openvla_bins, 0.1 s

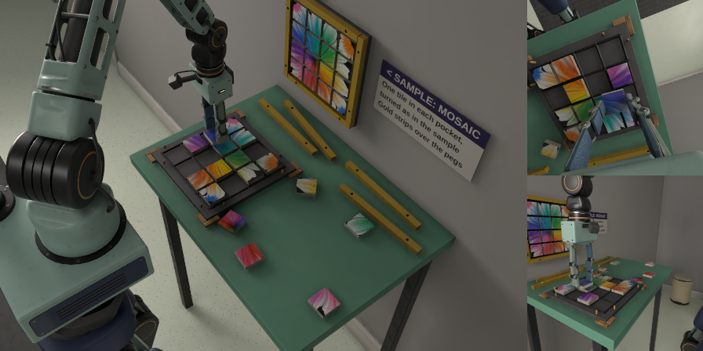R -118 -116 1385, 0 66 75, -53 -63 56, 46. Base. Camera 1035, 0 -66 -75

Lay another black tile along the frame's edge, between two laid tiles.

126 125 133 128 125 125 68 128 128 128
